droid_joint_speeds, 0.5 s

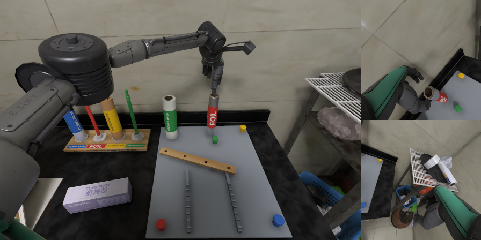R joints 29 98 -2 135 82 -78 54, 395 -301 1131, 0 0 -100, 99 -14 0, 11, tips 14 28 124, 15 65 125, 7 44 74, -10 41 66, -22 39 60. L joints 103 22 -102 54 76 -59 44, 716 162 1039, 0 1 -100, -99 -11 0, 56, tips 15 -11 124, 24 -83 125, 6 -82 126, -10 -40 66, -21 -39 60. Torso joints 287. Base. Head 23 34. Camera 118 35 1354, 71 33 -62, 40 -92 -3

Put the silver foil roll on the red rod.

[-0.01, 0.00, 0.01, 0.00, 0.00, 0.00, 0.00, 0.88, 0.000, 0.000, 0.000, 0.000, 0.000, 0.000, 0.000, 0.000, 0.000, 0.000, 0.000, 0.000, 0.000, 0.000, 0.000, -0.02, 0.00, 0.00, 0.00, -0.01, 0.01, 0.01, 0.41, 0.000, 0.000, 0.000, 0.000, 0.000, 0.000, 0.000, 0.000, 0.000, 0.000, 0.000, 0.000, 0.000, 0.000, 0.000, 0.000, 0.000, 0.000, 0.000, 0.00, 0.00]
